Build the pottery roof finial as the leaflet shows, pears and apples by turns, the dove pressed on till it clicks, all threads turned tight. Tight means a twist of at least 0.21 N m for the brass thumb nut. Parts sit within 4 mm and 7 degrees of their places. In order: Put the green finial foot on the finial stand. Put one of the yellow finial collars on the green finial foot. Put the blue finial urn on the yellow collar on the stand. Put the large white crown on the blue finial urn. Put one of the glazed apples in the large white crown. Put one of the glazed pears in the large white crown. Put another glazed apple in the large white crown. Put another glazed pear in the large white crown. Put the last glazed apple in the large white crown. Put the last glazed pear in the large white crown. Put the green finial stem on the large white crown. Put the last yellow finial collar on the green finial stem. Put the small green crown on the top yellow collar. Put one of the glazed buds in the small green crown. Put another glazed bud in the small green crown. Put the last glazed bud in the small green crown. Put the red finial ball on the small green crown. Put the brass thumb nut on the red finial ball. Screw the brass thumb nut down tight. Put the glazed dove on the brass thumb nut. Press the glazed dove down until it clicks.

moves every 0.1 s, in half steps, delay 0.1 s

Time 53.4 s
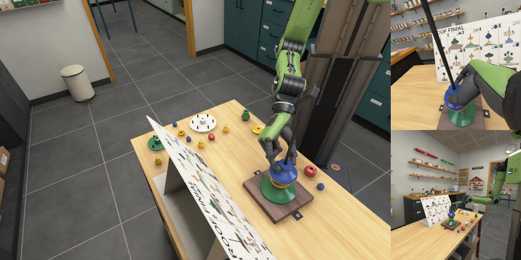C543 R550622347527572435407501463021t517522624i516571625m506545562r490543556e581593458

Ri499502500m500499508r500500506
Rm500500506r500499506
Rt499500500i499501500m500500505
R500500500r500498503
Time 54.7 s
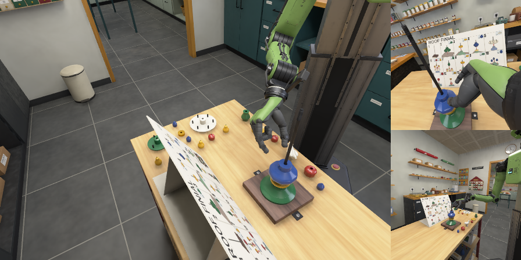C543 R544615359523568431406497466027t515518625i515576625m506543574r490540566e574590471

R439534585492496497500
R437540582495494497500
R437542580497494496500
R436542578499494494500
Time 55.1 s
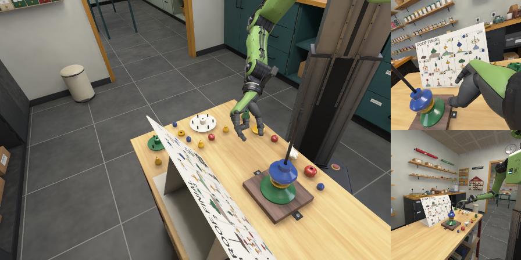C543 R531622377526564428407497463027t515518625i515576625m506543574r490540566e559578490

R434542578501494494500
R434542578501494496500
R435540580501494496500
R437538584501494496500
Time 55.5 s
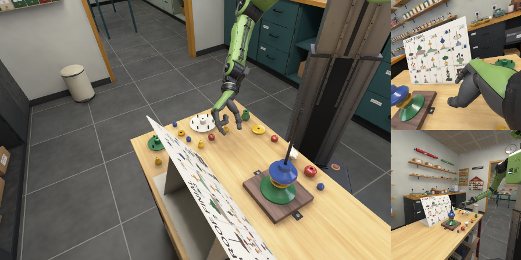C543 R517631394533563430409501459027t515518625i515576625m506543574r490540566e547566497

R439534585501496496500
R444532587
R444530589
R448526590500500500500
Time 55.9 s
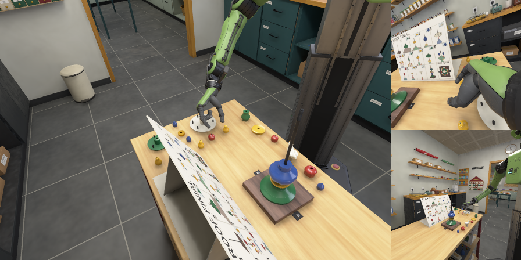C543 R505638413536563431410503456027t515518625i515576625m506543574r490540566e543560499

R451524594
R455524595500504502500
R459524597501506504500
R463520594501508504500
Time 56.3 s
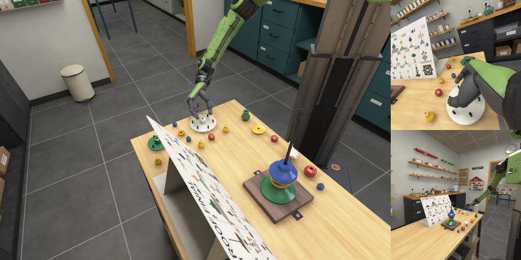C543 R494643434535563430410503457027t515518625i515576625m506543574r490540566e543560499

R473516581501508504500
R482512559503506504500
R490506532
hold
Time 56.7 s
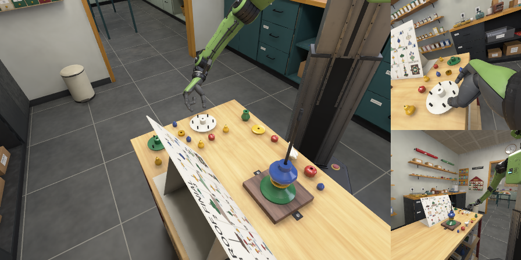C543 R489646449529564429408500462027t515518625i515576625m506543574r490540566e544563496

R500502500500500500500
hold
hold
R500500500500500500500
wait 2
R508502475t500501500
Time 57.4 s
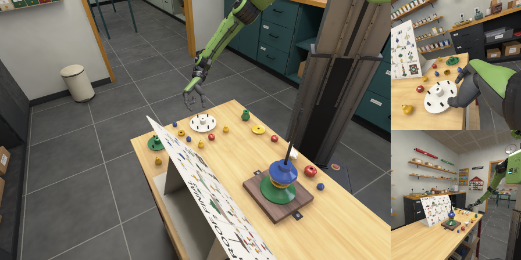C543 R489646450529564429407500462027t515518625i515576625m506543574r490540566e544564496

R515504449500498500500t501506499i501495500
R520512441500500500500t500501500i500498500
R520522445500506500500t500507499i501494499m500500499r500500499
R516524457t500498500i500501500m500500501r500500501
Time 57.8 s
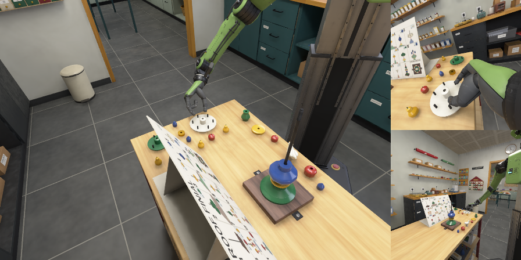C543 R491648441529564429408500462023t516521624i515573625m506543574r490540566e545564496

R510518472500506500500t500498500
R505510489m500500501r500500501
R502502498
R502500498
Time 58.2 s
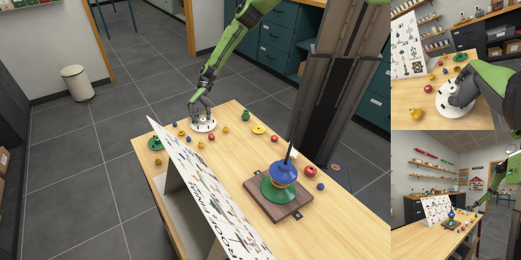C543 R493652435527564428406501465024t515520624i515574625m506543575r490540566e547568495

hold
Rt500504500i500497500
R502498498t500505500i500496500
R501498496t500505500
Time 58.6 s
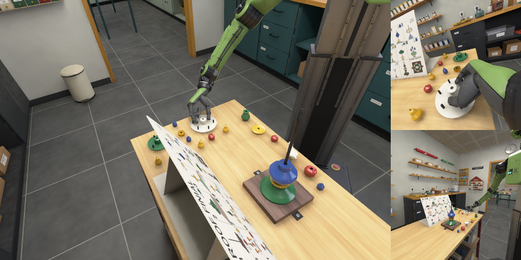C543 R494652435527564428406501465024t515520624i515573625m506543575r490540566e547568495

Rt500504500i500497500
Rt500503500i500497500
Rt500503500i500497500
Rt500504500i500497500
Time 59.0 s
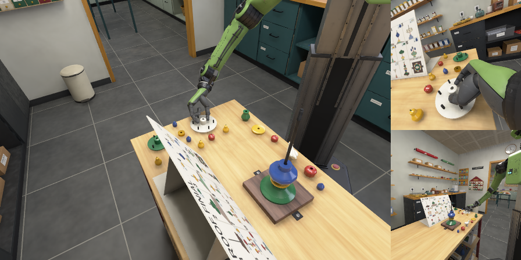C543 R494652434527564428406501465016t515525624i516569625m506543575r490540566e547568495

Rt500499500i500497500
Ri500497500
R502500500i500497500
Ri500496500
Ri500499500
R502498500t500506499i500496499m500500499r500500499
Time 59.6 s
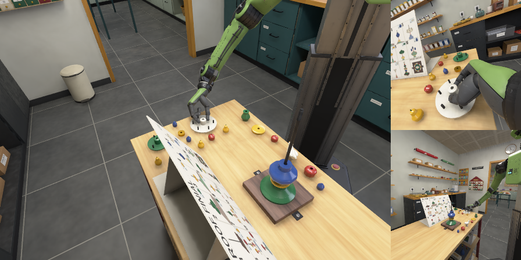C543 R494652434527564428406501465015t515525624i516565625m506543575r490540566e547568495

R500488500500498502500t501513497i501489496m500500497r500500497
R500478500500492500500t502520495i503482494
R500472500498490500500t502517495i503484494m500500497r500500497
R500474500500492500500t502517495i502484495m500500497r500500497
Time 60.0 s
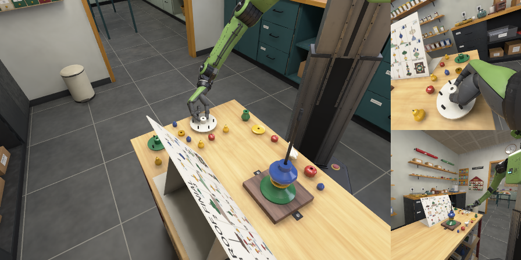C543 R494649434529564429407500462010t515528624i516562625m506544572r490540564e546566496

R500484500500494500500t502519494i502483494m500500497
Rt503520494i503481493m500500497r500500497
Rm500500497r500501497
Rm500500497
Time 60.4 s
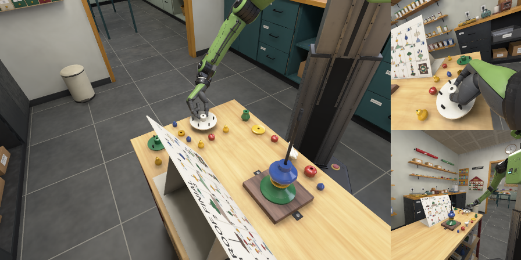C543 R494646434531564430409500459009t515529624i516562625m507544568r490540560e545563497

Rm500500497r500501497
hold
Rm500500497r500501498
hold
hold
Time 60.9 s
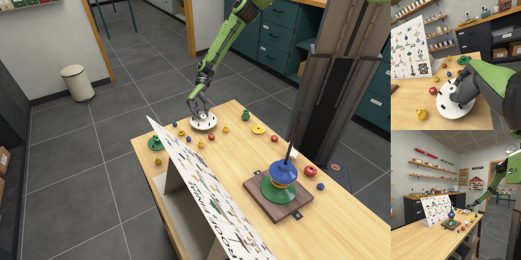C543 R494646434531564430409500459009t515529624i517562625m507544564r490542556e545563497

R497482476500498498500m500501499r500501499
R495462452501496496500
R498448430
R506444414502498498500
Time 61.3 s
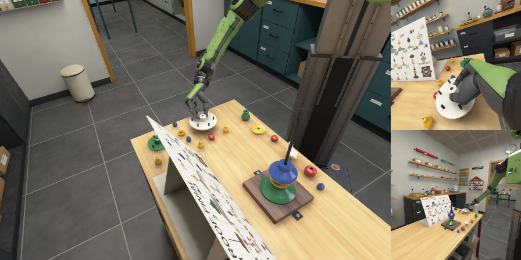C543 R493641428533564431409502458010t515529624i517562625m507545563r490543555e542561498

R515442407502500498500
R521444406
R527444409500504500500
R532442411500508500500
